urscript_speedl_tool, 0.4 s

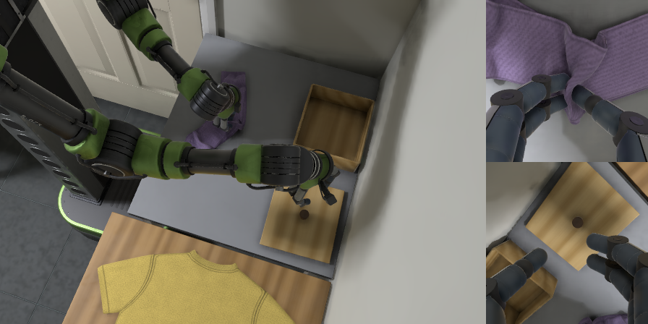R 172 1009 352, 16 99 -5, -86 12 -49, 38, tips 0 -28 145, 12 27 146, -12 27 147. L -37 1186 623, 0 100 0, 52 0 85, 0, tips 0 12 145, 12 -6 146, -12 -5 146. Base. Camera 1225, 1 92 39, 100 -1 0

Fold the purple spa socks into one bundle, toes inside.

speedl(in_tool([0.000, 0.000, 0.000, 0.00, 0.00, 0.00]), a=5) # right
rq_move(178) # right
set_thumb([0.000, 0.000, 0.000]) # right
set_index([0.000, 0.000, 0.000]) # right
set_middle([0.000, 0.000, 0.000]) # right
speedl(in_tool([0.039, 0.127, -0.183, 0.00, 0.00, 0.00]), a=5) # left
rq_move(255) # left
set_thumb([0.000, 0.000, 0.000]) # left
set_index([0.000, 0.000, 0.000]) # left
set_middle([0.000, 0.000, 0.000]) # left
set_base([0.000, 0.000, 0.000])
